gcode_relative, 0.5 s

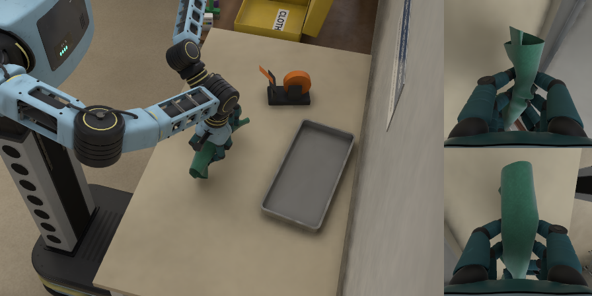R 475 -47 90, -14 3 -99, -97 19 14, 9, tips 19 -12 131, 19 14 131, -19 14 131, -19 -11 132. L 501 42 99, 63 -30 -72, 77 10 63, 0, tips 19 13 131, 19 -3 131, -19 -5 130, -19 12 131. Base. Camera 750 -859 1145, -18 61 -77, 96 28 0

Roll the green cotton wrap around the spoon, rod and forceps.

T1 G91 G1 X0.0 Y0.0 Z0.0 A0.0 B0.0 C0.0 S0.4
T1 M100 (thumb) 0.0 7.3 0.2
T1 M100 (index) 0.0 -6.8 0.1
T1 M100 (middle) 0.0 -7.4 0.3
T1 M100 (ring) 0.0 7.6 -0.8
